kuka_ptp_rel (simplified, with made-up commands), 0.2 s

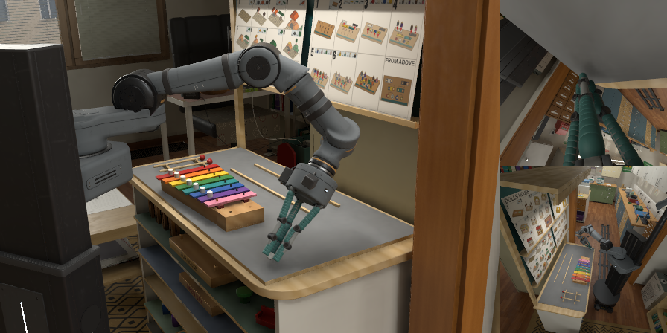R joints 36 37 71 71 -56 87 -135, 142 -434 43, -60 31 -73, 59 -45 -67, 14. Torso joints 763. Base. Camera -839 -883 586, 85 43 -31, 44 -90 -4

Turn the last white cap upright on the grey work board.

PTP_REL {A1 1.63, A2 -7.68, A3 4.94, A4 -4.25, A5 -4.42, A6 9.73, A7 -2.65}
GRIP(7.6)
